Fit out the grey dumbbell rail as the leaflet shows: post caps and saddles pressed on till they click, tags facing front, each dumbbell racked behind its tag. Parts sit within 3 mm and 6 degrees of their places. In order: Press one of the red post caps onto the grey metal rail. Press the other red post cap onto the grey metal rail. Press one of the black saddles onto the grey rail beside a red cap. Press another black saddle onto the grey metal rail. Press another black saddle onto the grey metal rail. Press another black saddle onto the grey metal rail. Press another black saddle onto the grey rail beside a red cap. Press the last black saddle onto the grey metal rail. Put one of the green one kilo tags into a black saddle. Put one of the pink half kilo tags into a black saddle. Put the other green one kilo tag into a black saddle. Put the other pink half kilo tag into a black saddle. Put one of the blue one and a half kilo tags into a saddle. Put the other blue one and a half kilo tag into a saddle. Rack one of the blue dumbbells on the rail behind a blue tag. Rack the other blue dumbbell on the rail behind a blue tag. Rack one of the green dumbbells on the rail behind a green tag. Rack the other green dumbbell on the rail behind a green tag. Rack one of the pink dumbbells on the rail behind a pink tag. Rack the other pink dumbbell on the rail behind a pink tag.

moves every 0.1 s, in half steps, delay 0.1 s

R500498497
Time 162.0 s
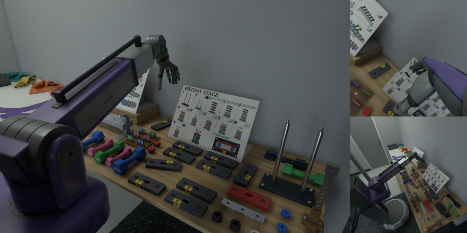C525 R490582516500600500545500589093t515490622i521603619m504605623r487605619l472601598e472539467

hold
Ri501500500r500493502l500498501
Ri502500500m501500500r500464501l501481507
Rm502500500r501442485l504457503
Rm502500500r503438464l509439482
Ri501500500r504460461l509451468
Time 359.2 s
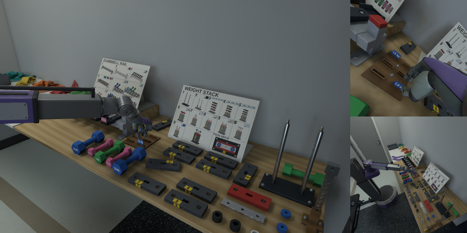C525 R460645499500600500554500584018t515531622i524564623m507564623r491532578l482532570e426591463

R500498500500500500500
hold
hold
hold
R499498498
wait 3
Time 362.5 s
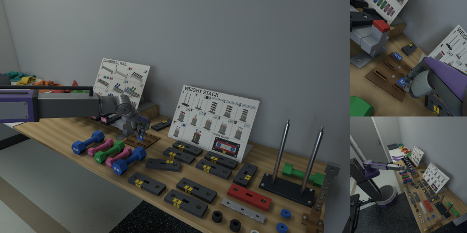C525 R457642500500600500553500585000t515541622i523556621m506555623r492528567l483531557e423588463

R416410543
R399414554499500498500
R389430560499500498500
R383452562499500498500
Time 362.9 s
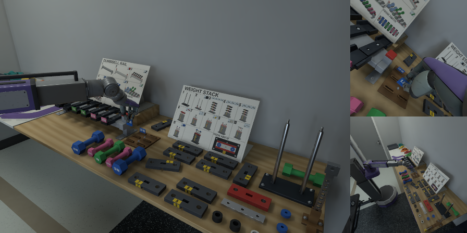C525 R442624509502600499554500584000t515541622i523556621m506554623r492528565l483531557e408574470

R381472563499500498500
R380486564499500498500
R381496563499500498500
R383500562
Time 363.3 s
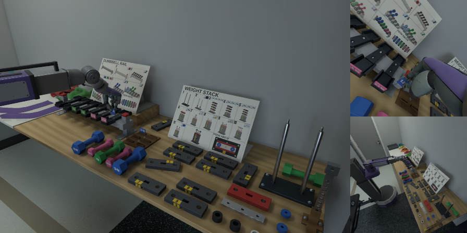C525 R418618522504600498554500584000t515541622i523556621m506554623r492528565l483531557e386568480

R383500562499500498500
R381498563
R381498563
R383498562499498498500
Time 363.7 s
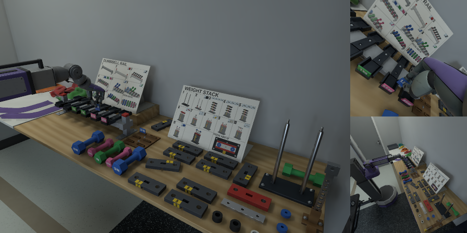C525 R394618535505600497554500584000t515541622i523556621m506554623r492528565l483531557e364568491

R383500562
R383500562499500498500
R384500561
R383498562499500498500
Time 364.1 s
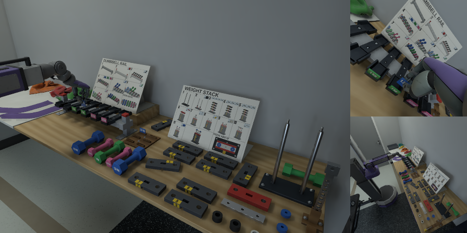C525 R370618548507600496554500584000t515541622i523556621m506554623r492528565l483531557e344568501

R384500561
R392506557t500510496m500493497r500500497
R410520548500498500500
R426536539
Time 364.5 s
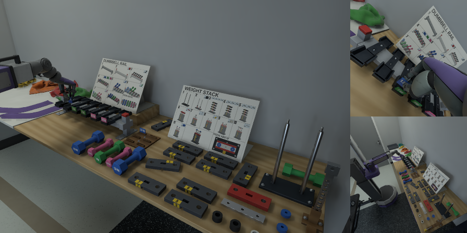C525 R347618560508600495554500584000t515541622i523556621m506554623r492528565l483531557e325569513

R449540526500500500500
R470532514
R487518506
R497508500
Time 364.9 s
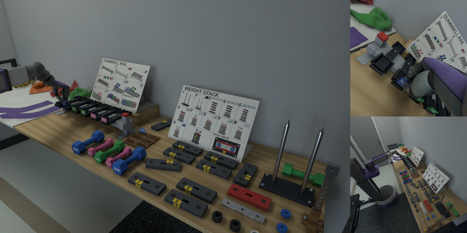C525 R335626567509599494554500584000t515540622i523556621m506554623r492528564l483531557e315575519

hold
hold
hold
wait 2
R503496497
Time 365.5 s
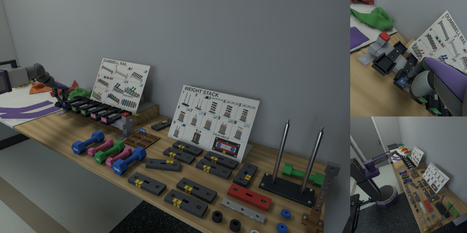C525 R334627567509599494554500584000t515540622i523556621m506554623r492528564l483531557e315576519

hold
hold
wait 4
R504500499502488499500
R506500498503480500500
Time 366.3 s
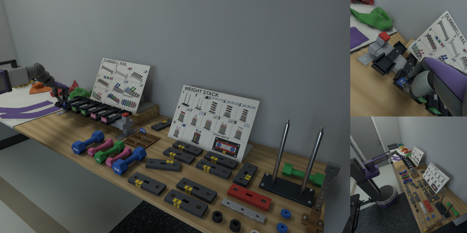C525 R335627567509599494554500584000t515540622i523556621m506554623r492528564l483531557e315575519

R506500498503484500500
R503502497
R503504500
R504504499
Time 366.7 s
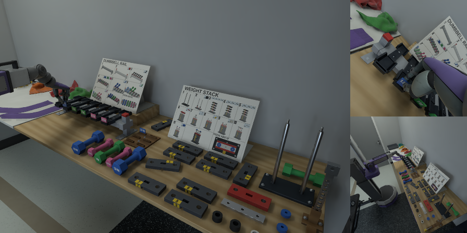C525 R335627567509599496545499589000t515540622i523556621m506554623r492528564l483531557e317576517

R504502499
R504502499
R506504501
R504504499
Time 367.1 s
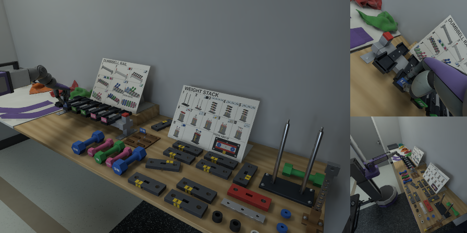C525 R336629567509599496545499589000t515540622i523556621m506554623r492528564l483531557e318577518

R500502500500500503500
R496502498501500504500
R500504497505500509500
R503508495509500511500
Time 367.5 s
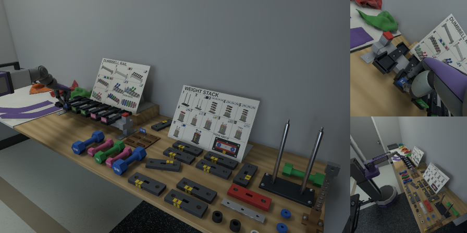C525 R336630568508600496545500589000t515540622i523556621m506554623r492528564l483531557e318578518

R506512495509500511500
R505510493505500509500
R505506496502500506500
R503500497
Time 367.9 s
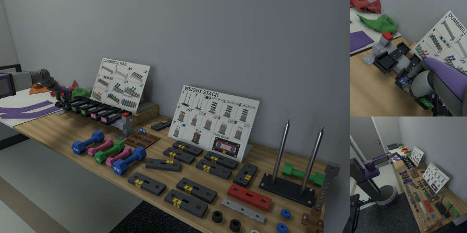C525 R336632567501600501546499589000t515540622i523556621m506554623r492528564l483531557e322580515

hold
hold
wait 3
R500500497
hold
